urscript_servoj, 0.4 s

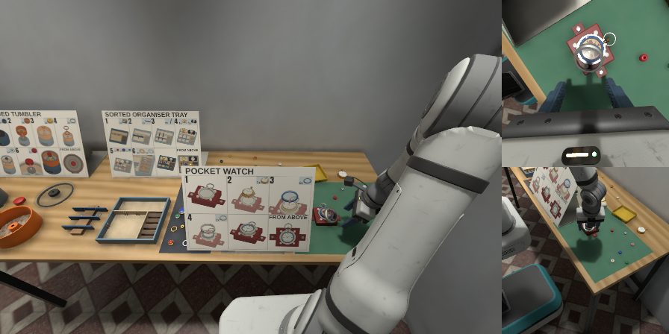R joints 40 24 127 30 34 -129, 405 -211 77, 15 23 -96, 89 -46 3, 67. Torso joints 480. Base. Camera 6 146 716, 72 -3 -69, -5 -100 0
servoj([0.7026, 0.4233, 2.2250, 0.5175, 0.5937, -2.2435])
rq_move(99)
set_torso([0.480])
set_base([0.000, 0.000, 0.0000])

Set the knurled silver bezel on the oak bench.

servoj([0.7665, 0.4722, 2.2566, 0.9365, 0.6782, -2.4447])
set_base([0.000, 0.000, 0.0001])
